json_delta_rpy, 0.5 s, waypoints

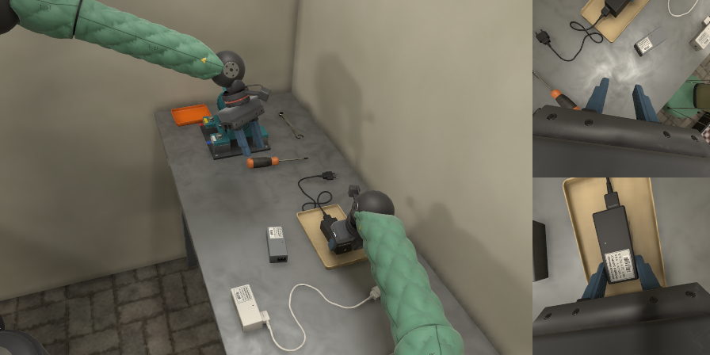R 764 -513 878, 28 28 -92, 71 -70 0, 45. L 818 -230 1045, -12 -41 -90, -96 27 0, 40. Camera -8 -636 1712, 70 31 -64, 43 -90 4

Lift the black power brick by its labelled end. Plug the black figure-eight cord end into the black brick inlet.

{"right": {"position": {"x": -0.2, "y": 0.4, "z": -5.2}, "rotation": {"roll": 0.0, "pitch": -0.2, "yaw": 0.0}, "grip": 0.28}, "left": {"position": {"x": -0.3, "y": 0.3, "z": 0.3}}}
